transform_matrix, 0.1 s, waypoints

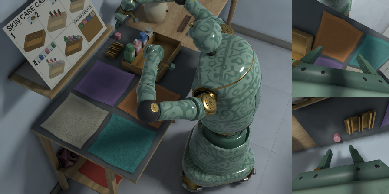R 734 -251 132, 33 -6 -94, 20 98 1, 54. L 406 162 187, 0 0 -100, 0 100 0, 110. Base. Camera 114 1193 1481, 18 -58 -79, -95 -31 1
right matrix: -0.921 0.203 0.334 0.734 0.193 0.979 -0.063 -0.251 -0.340 0.007 -0.941 0.132; gripper: 0.054
left matrix: -1.000 -0.001 -0.001 0.406 -0.001 1.000 0.000 0.162 0.001 0.000 -1.000 0.187; gripper: 0.110
base: 0.000 0.000 0.000

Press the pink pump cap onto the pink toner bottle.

right matrix: -0.918 0.210 0.337 0.753 0.199 0.978 -0.066 -0.265 -0.343 0.007 -0.939 0.087
base: -0.001 0.000 0.000
